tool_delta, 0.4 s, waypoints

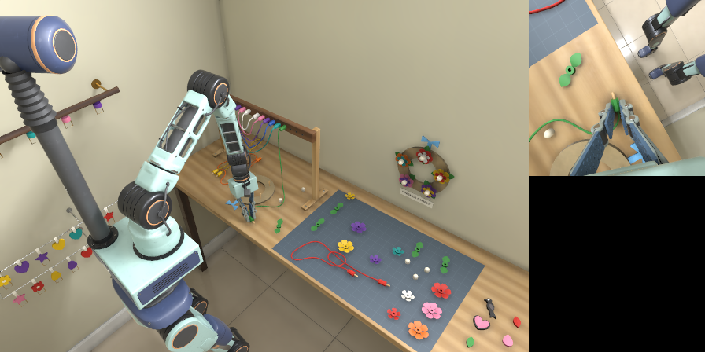R -139 1102 1064, 7 99 -11, -86 0 -52, 14. Base. Camera 1123, -5 65 76, 100 7 0

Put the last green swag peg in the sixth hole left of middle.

R504498475500500498494 B500500500
